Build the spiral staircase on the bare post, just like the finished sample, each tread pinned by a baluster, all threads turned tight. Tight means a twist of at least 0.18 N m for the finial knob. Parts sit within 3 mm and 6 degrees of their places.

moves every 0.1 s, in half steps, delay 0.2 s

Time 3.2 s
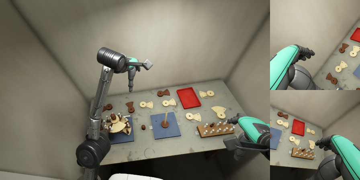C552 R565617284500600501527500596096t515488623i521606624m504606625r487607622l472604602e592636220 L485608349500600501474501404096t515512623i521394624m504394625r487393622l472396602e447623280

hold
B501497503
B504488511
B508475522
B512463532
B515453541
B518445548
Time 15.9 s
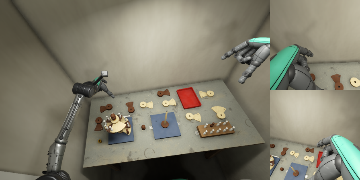C552 R567583330440579492497509600072t515488623i515605624m506543575r490540566l479539560e639609276 L445640363538591519545500411072t515512623i515395624m506457574r490460566l478461560e421617251

R452462501456512576500e514526500
R460456502447512579500
R469450505439510582500
R483446510429508585500
R498442516422504586500
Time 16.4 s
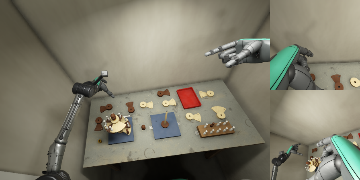C552 R554572330405525481492540591072t515488623i515605624m506543575r490540566l479539560e642616277 L445640363538591519545500411072t515512623i515395624m506457574r490460566l478461560e421617251

R514444524414502587500
R527450533408498589500
R540458542404494590500
R553468552400488590500
R564482561398484592500
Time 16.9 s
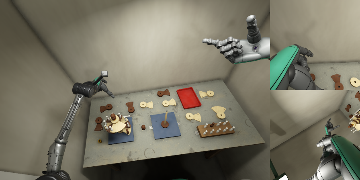C552 R556553337424435504441571539072t515488623i515605624m506543575r490540566l479539560e645625278 L445640363538591519545500411072t515512623i515395624m506457574r490460566l478461560e421617251

R571498566397480594500
R575516570397476596500
R577532573399474598500
R577550573403474600500
R575564570407474601500
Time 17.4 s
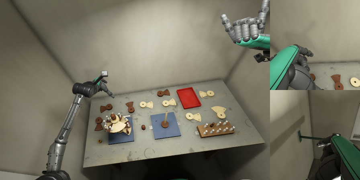C552 R576552357481431570402506479072t515488623i515605624m506543575r490540566l479539560e649632275 L445640363538591519545500411072t515512623i515395624m506457574r490460566l478461560e421617251

R569580566411476603500e509528489
R571598566412482607500e512524485
R575626572412492605500
R572656582417504582500
R562666581424510554500
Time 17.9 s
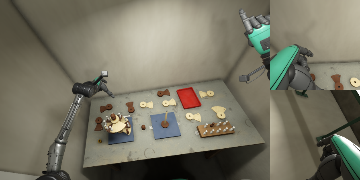C552 R596576377496502600450413500072t515488623i515605624m506543575r490540566l479539560e652639271 L445640363538591519545500411072t515512623i515395624m506457574r490460566l478461560e421617251

R553670568429512539500
R545668547434510531500
R539664528437510527500
R533656514439508528500
R524644501441506526500
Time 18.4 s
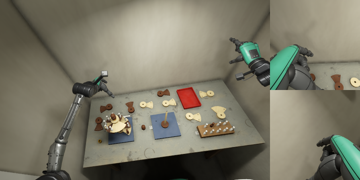C552 R610622394489561578493421561072t515488623i515605624m506543575r490540566l479539560e653643271 L445640363538591519545500411072t515512623i515395624m506457574r490460566l478461560e421617251

R517632490445506522500e498504502
R512618481451504521500
R509604475455502521500
R507594473458502520500e500502500
R503576474464502516500e500496500
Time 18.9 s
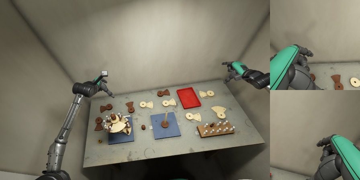C552 R615659391476588541510460591072t515488623i515605624m506543575r490540566l479539560e653645271 L445640363538591519545500411072t515512623i515395624m506457574r490460566l478461560e421617251

R501564474468502515500
R501554474472500513500
R498542478479500512500
R500530482483500510500
R500524486487500507500
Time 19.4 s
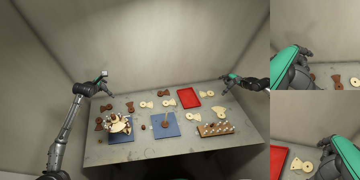C552 R615678383463592514514491599072t515488623i515605624m506543575r490540566l479539560e653646271 L445640363538591519545500411072t515512623i515395624m506457574r490460566l478461560e421617251

R499516492492500503500
R498506496496500502500
hold
hold
hold
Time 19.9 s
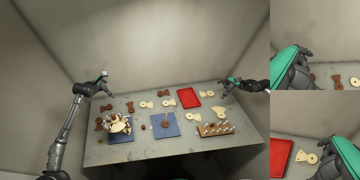C552 R615682381458591506515500599072t515488623i515605624m506543575r490540566l479539560e652647271 L445640363538591519545500411072t515512623i515395624m506457574r490460566l478461560e421617251

hold
hold
R500500500
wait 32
R503520512t500504501i500490502
R503542528t500510502i500484502
R503566545t500511501i500484501e470518537
R504578555t500513500i500489500e459522546
R504580557t500510500i500496500
R505574551t500502500i500496500
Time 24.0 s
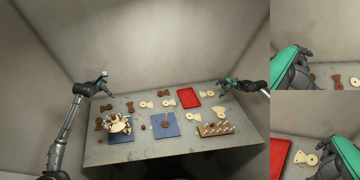C552 R615690386458591506514500599056t515496625i515591626m506543575r490540566l479539560e649650275 L445640363538591519545500411072t515512623i515395624m506457574r490460566l478461560e421617251

R504556537t500512500i501485499m500500498r500501498l500500498
R503536525502502500500t500504500i500499500m500500499r500501500l501500500
R501520512t500511500i500493500m500500499r500500499l501500499
R499510506t500498500i499508500m500500501r500500501l500500501
R502502504
